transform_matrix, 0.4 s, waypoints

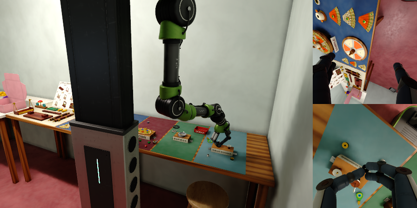R 400 -427 882, 0 0 -100, -59 81 0, 0, tips 0 -9 129, 12 10 132, -12 7 130. L 281 427 1048, 33 34 -88, -94 6 -33, 126, tips 0 75 145, 12 -74 147, -12 -74 147. Base. Camera -689 -454 1441, 89 36 -29, 38 -93 0
right matrix: -0.808 -0.590 0.001 0.400 -0.590 0.808 -0.002 -0.427 0.000 -0.003 -1.000 0.882; gripper: 0.000; thumb: 0.000 -0.009 0.129; index: 0.012 0.010 0.132; middle: -0.012 0.007 0.130
left matrix: 0.060 -0.941 0.333 0.281 -0.937 0.062 0.344 0.427 -0.344 -0.332 -0.878 1.048; gripper: 0.126; thumb: 0.000 0.075 0.145; index: 0.012 -0.074 0.147; middle: -0.012 -0.074 0.147
base: 0.000 0.000 0.000

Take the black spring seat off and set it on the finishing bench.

right matrix: -0.803 -0.596 0.003 0.376 -0.596 0.803 0.004 -0.431 -0.005 0.001 -1.000 0.816; thumb: 0.000 -0.005 0.126; index: 0.012 0.003 0.127; middle: -0.012 0.006 0.129
left matrix: 0.059 -0.941 0.332 0.281 -0.937 0.062 0.344 0.428 -0.344 -0.332 -0.878 1.048
